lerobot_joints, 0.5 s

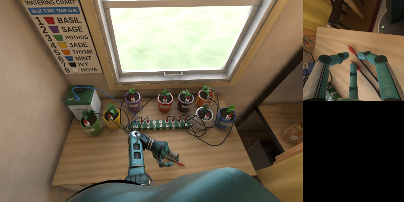R joints 32 13 58 -75 -113 -67, 198 -295 45, -59 -36 -72, 61 38 -69, 28, tips 0 -23 152, 19 11 152, -19 11 152. Torso joints 729. Base. Head -40 52. Camera 87 -49 857, 47 -40 -78, -65 -76 0
{"j1.pos": 31.8, "j2.pos": 13.3, "j3.pos": 58.1, "j4.pos": -74.7, "j5.pos": -112.6, "j6.pos": -67.0, "grip.pos": 19, "thumb_x.pos": 0.0, "thumb_y.pos": -22.5, "thumb_z.pos": 152.3, "index_x.pos": 19.0, "index_y.pos": 11.0, "index_z.pos": 152.1, "middle_x.pos": -19.0, "middle_y.pos": 10.9, "middle_z.pos": 152.0, "t1.pos": 728.5, "forward.pos": 0.0, "left.pos": 0.0, "turn_left.pos": 0.0, "pan.pos": -40.2, "tilt.pos": 51.6}

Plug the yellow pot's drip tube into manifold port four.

{"j1.pos": 34.5, "j2.pos": 14.0, "j3.pos": 55.2, "j4.pos": -74.2, "j5.pos": -110.8, "j6.pos": -64.9, "grip.pos": 19, "thumb_x.pos": 0.0, "thumb_y.pos": -21.8, "thumb_z.pos": 152.4, "index_x.pos": 19.0, "index_y.pos": 11.2, "index_z.pos": 152.1, "middle_x.pos": -18.9, "middle_y.pos": 11.2, "middle_z.pos": 152.0, "t1.pos": 728.5, "forward.pos": 0.0, "left.pos": 0.0, "turn_left.pos": 0.0, "pan.pos": -40.1, "tilt.pos": 51.6}
